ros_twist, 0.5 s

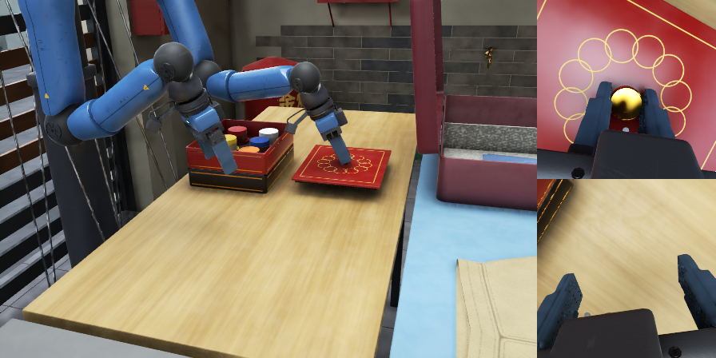R 394 -174 144, 23 26 -94, 73 -68 -1, 94. L 600 123 62, 41 14 -90, 30 -95 -1, 29. Base. Camera 835 -1091 526, -31 86 -39, 94 33 -4

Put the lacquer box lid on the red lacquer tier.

right_twist: {linear: {x: 0.000, y: 0.000, z: 0.000}, angular: {x: 0.00, y: 0.00, z: 0.00}}
right_gripper: {position: 0.094}
left_twist: {linear: {x: -0.149, y: -0.011, z: 0.173}, angular: {x: 0.00, y: 0.00, z: 0.00}}
left_gripper: {position: 0.018}
cmd_vel: {linear: {x: 0.000, y: 0.000}, angular: {z: 0.000}}
